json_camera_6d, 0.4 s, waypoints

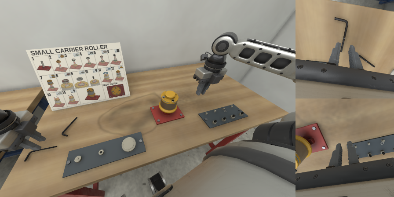R 254 -32 473, 0 71 70, 96 -19 19, 15. L -405 164 364, 0 72 70, -20 -69 70, 22. Base. Camera 420, 0 -71 -70
{"right": {"position": [0.254, -0.032, 0.473], "rotation": [-0.265, -0.674, 0.689, 0.964, -0.186, 0.189], "gripper": 0.015}, "left": {"position": [-0.405, 0.164, 0.364], "rotation": [-0.980, 0.139, -0.145, -0.200, -0.685, 0.700], "gripper": 0.022}, "base": [0.000, 0.000, 0.000]}

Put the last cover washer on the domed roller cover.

{"right": {"position": [0.402, 0.036, 0.488], "rotation": [-0.265, -0.674, 0.690, 0.964, -0.187, 0.188], "gripper": 0.018}, "left": {"position": [-0.405, 0.165, 0.364], "rotation": [-0.980, 0.138, -0.145, -0.200, -0.685, 0.700], "gripper": 0.022}, "base": [0.000, 0.000, 0.000]}
